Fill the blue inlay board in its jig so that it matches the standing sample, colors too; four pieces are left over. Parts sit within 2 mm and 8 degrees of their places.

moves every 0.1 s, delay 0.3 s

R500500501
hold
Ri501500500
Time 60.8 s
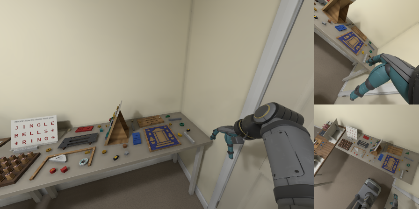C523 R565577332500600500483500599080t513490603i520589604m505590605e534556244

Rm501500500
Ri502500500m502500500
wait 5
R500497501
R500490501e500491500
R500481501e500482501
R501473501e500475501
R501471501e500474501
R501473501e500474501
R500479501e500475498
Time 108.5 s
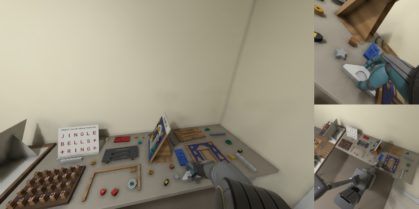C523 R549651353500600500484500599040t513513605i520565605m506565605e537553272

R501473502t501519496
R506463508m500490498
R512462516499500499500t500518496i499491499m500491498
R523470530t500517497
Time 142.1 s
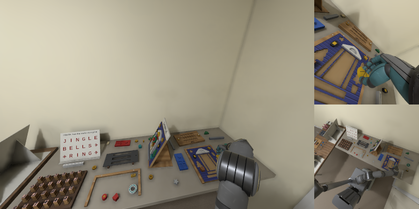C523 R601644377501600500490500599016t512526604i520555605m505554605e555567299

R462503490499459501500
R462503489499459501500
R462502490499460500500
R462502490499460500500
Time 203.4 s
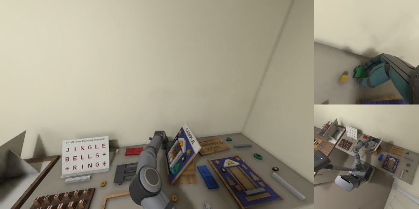C523 R515653407500600500550500587025t513521605i520559605m505558605e491593306

Rt500499500i500501500m500501500
Rt500498500i500502500m500502500
Rt500497500i500503500m500503500
Rt500495500i500505500m500505500
Rt500490500i500510500m500509500
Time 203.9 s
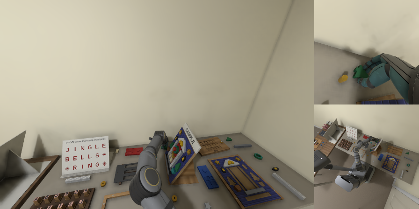C523 R515653407500600500550500587026t513520605i520560605m505559605e491593306

Rt500490500m500509500
Rt500493500i500505500
hold
hold
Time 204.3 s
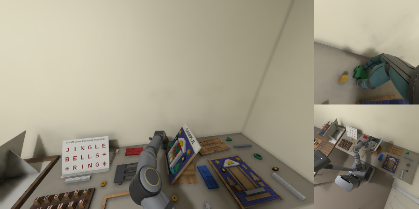C523 R515653407500600500550500587040t513514605i520567605m505566605e491593306

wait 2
R501499500
R501494500
R501485500
R501477500
R501472500
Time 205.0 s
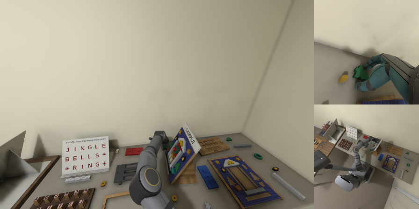C523 R515653407500600500550500587049t513509605i520570605m505570605e491593306

R500476500
R500485500
hold
hold
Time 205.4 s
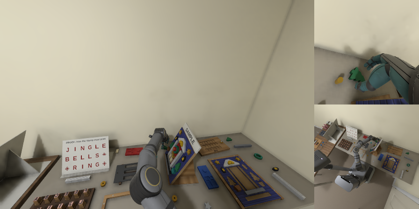C523 R515645407500600500550500587049t513509605i520570605m505570605e492590305

hold
R502492498500503500500
R504486497500506500500t500504500i500497500m500497500
R504494497500507500500t500505500i500495500m500495500
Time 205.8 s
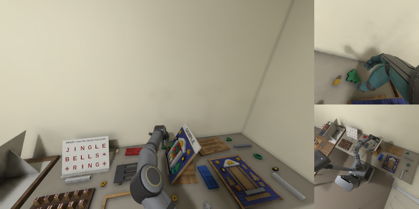C523 R515643407500600500550500587049t513509605i520570605m505570605e492590305

R503507498500506500500i500495500m500495500
R502513499t500509499i499496500m500496499
R501508499t500501500i500498500m500499500
Rt500507499i500496500m500496499
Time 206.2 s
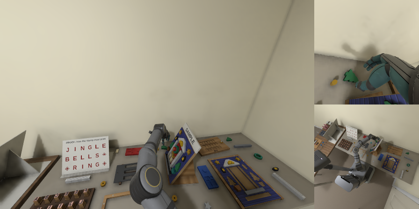C523 R516640406500600500555500583042t513512605i520567605m505567605e492590305

Rt500497500i501500500m500500501
Ri500501500
R500501501m500502500
R497507503t500498500
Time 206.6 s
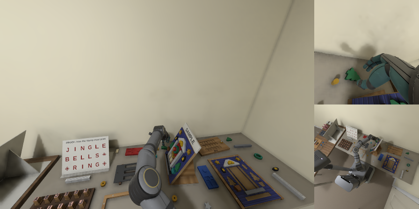C523 R516643405500600500557500582032t513518604i520563605m505563605e491591305

R494515505
R494520504
R497521502
R500518501
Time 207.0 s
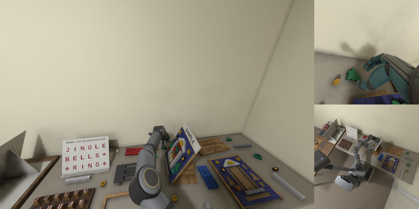C523 R515645406500600500557500582038t513514604i520565605m505565605e491593306

R501514500t500503500i500497500m500498500
R501509500t500509500i500492500m500492500
Rt500503500i500497500m500497500
Rt500506499i500498499m500498499
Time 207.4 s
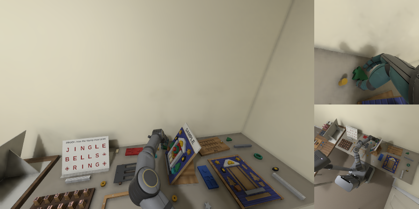C523 R514652407500600500557500582038t513514604i520564605m505565605e490596307

Rt500501500i500498500m500499500
Rt500503500i500496500m500496500
hold
Rt500499500i500501500m500496500
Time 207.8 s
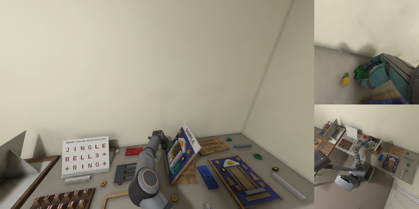C523 R514653407500600500557500582027t513520604i520560605m505560604e490596307

Rt500502500i500498500m500500501
Rt501510498i499495499m500497499
Rt501514496i499492498m500496498
Rt501511497i499494498
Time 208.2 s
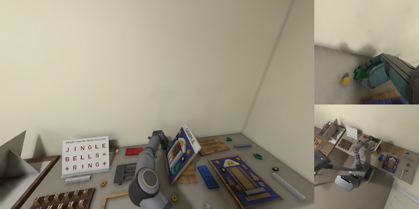C523 R514653407500600500557500582025t513520604i520558605m505557605e490596307

Rt501511497i499493498m500496498
R501500500t501511497e506490501
Rt501512497e512481502
Rm500495499e516476503
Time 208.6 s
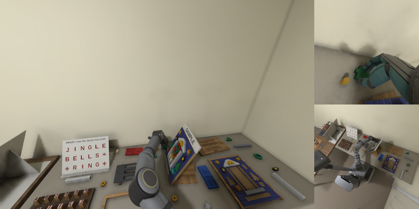C523 R514653407500600500557500582022t513522604i520557605m505556604e490596307

Rt501513497e518477503
Ri499492498e518480503
R500491500e518481502
R500478500t502514496e515482499
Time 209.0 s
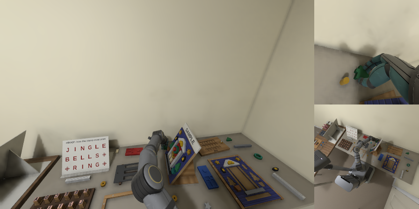C523 R515654407500600500557500582022t512522604i520557605m506556605e493592307

R497467498500498500500m499494498e510481493
R492465493500495500500
R487470487500491500500t502515496i499491498
R484477483500489500500
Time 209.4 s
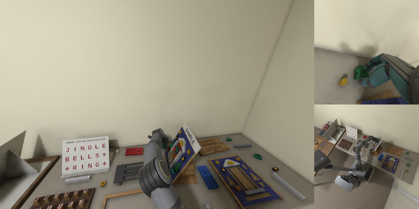C523 R514649407500600500557500582021t512523604i520557605m506556605e499584307

R484481481500488499500
R484484480500488499500t502516495
R488480469500484499500m500493497
R495474450501478499500i498490497
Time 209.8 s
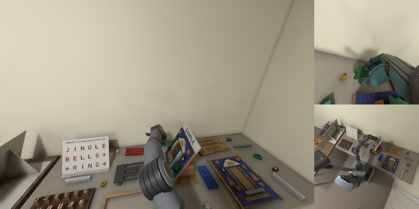C523 R510639402500600501548499588021t513523604i520557605m505556605e500577302

R502472439501476500500e545451442
R507476441500478500500e556458447
R509481450499481500500e565469458
R510485455499483499500e584479469
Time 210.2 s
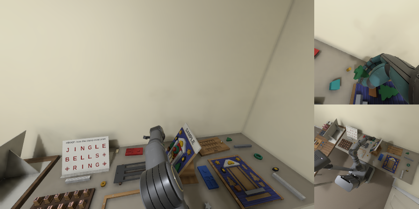C523 R506632390502600503528497596021t513523604i520557605m505556605e503567290

R511488458499484500500e599491480
R512488460499485500500e599503484
R513486462500486500500
R514484460501485499500
